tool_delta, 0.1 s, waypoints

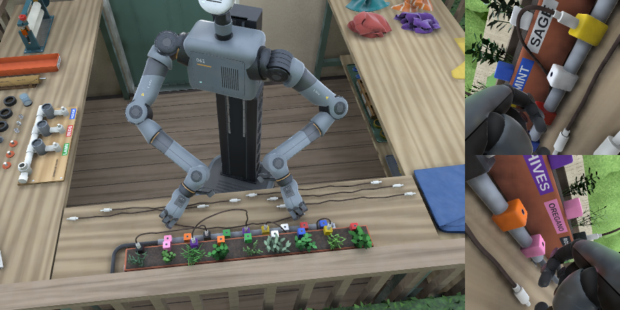R -290 1375 744, -58 81 4, -28 -16 -95, 8, tips 17 29 108, 26 64 109, 6 44 75, -13 40 66. L 222 1377 770, 51 86 -3, -11 10 99, 8, tips 17 -29 108, 25 -63 109, 6 -44 75, -13 -41 66. Base. Camera 1412, -2 80 61, 100 3 0

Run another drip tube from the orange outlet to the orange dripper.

R500504502501499509501t501497499i500494498m500500500r500500499 L499496502502502501501t501501499i500507498m500500498r500500498 B500500500
